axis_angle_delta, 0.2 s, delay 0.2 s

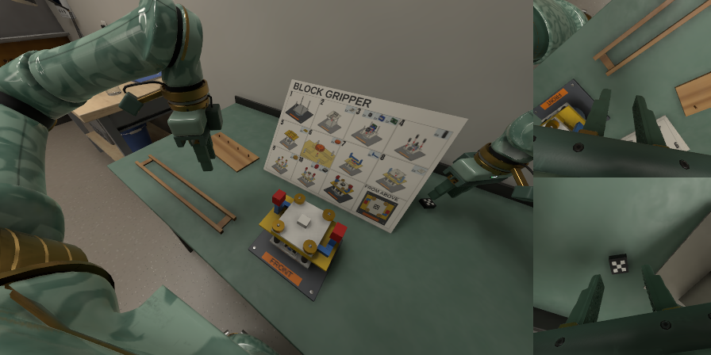R 680 -237 71, 10 8 -99, -59 80 1, 49. L 384 290 197, 1 -1 -100, 84 54 0, 29. Base. Head 29 46. Camera 186 39 444, 61 33 -72, 48 -88 0

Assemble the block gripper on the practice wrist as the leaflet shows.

right position: 1.3 0.4 -1.4; rotation: 0.02 -0.28 -0.96 5.6
left position: -0.1 5.9 0.0; rotation: 0.05 0.00 -1.00 13.4
base: 0.0 0.0 0.0
head: -0.1 0.1
